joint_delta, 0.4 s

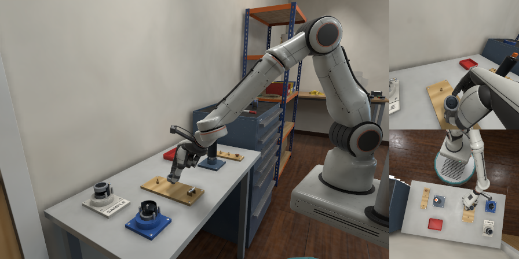R joints -46 23 114 -80 44 137, 578 363 861, 26 32 -91, 77 -64 0, 26, tips 21 32 176, 22 97 178, 9 62 92, -14 59 82, -31 58 74. Torso joints 463. Base. Camera -38 898 1282, 66 -70 -28, -73 -68 -1

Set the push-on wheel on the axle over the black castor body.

R430492434571581399486t502521496i502480495m500502498r499501498l500501498
